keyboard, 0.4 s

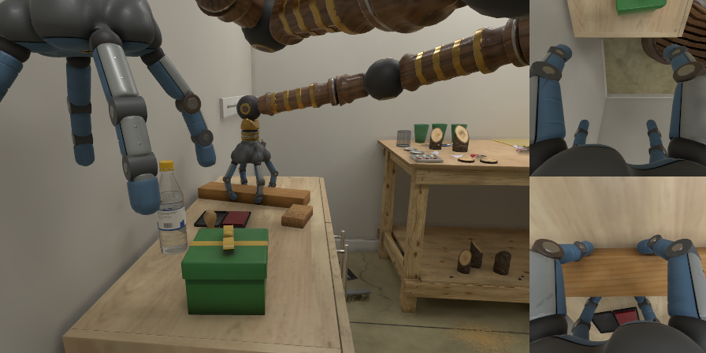R -51 342 1099, 0 100 0, 40 0 -92, 116, tips 0 -70 179, 64 -7 178, -7 66 178, -66 8 178. L -159 74 326, 0 100 0, 79 0 62, 195, tips 0 110 179, 110 0 179, 0 -110 179, -110 0 179. Camera 370, 0 25 97, 100 2 0

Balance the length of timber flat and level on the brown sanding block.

R> d2 r18 s3 x15 thumb 0 -1 1 index 0 4 -1 middle 4 0 0 ring 0 -6 -1 L> a2 f2 w12 j1 x14 thumb 0 -11 0 index -11 0 0 middle 0 11 0 ring 11 0 0
